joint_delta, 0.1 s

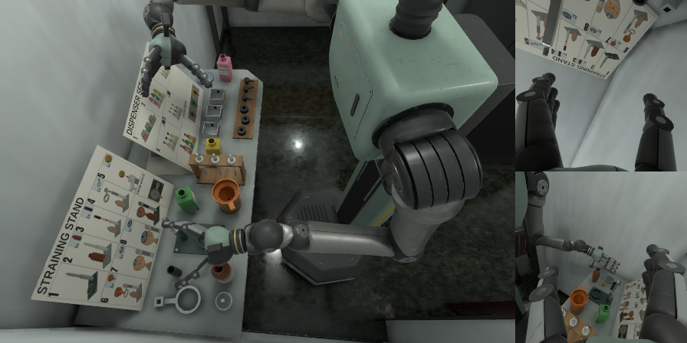R joints 55 52 -36 95 -67 53 117, 511 -120 1296, -18 98 -11, 92 21 33, 126, tips 0 -75 145, 23 74 147, 0 74 147, -23 74 147. L joints -17 8 -5 127 7 -29 -67, 577 235 1085, 99 0 -16, -5 94 -32, 126, tips 0 76 145, 23 -74 147, 0 -74 147, -23 -74 147. Torso joints 858. Base. Camera 356 416 1794, -1 -47 -88, -99 13 -6

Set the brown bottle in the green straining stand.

R501498499499500498500500 L501501501499499500502500 B493446547
